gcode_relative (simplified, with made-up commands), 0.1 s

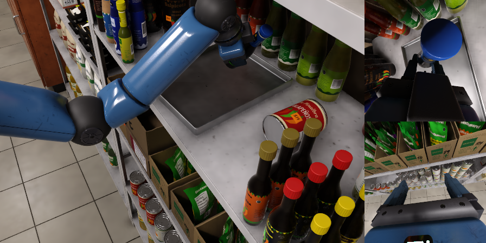R 361 -223 1017, 75 6 -65, 3 -100 -6, 94. L 771 225 1301, 55 34 -77, -28 -79 -55, 38. Camera 309 -354 1775, 34 64 -69, 88 -48 -1

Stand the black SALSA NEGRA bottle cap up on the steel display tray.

T2 G91 G1 X2.8 Y-2.4 Z0.6 A-3.4 B-1.5 C1.4 S0.0
